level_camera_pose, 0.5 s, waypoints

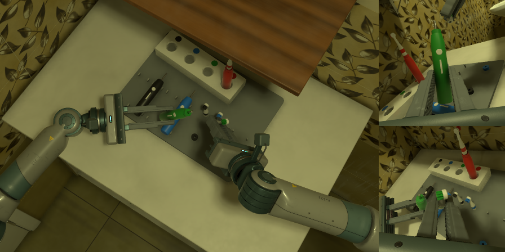R 60 1088 405, -30 55 78, 84 54 -6, 12. L -55 1177 459, 99 8 11, 8 31 -95, 26. Base. Camera 2109, 0 94 34, 100 0 0
R515772351470555578584554494012 L486794365599508511508531405026 B500500500

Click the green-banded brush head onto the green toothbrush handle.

R509768355469555577584554495000 L486794365599508511508531405000
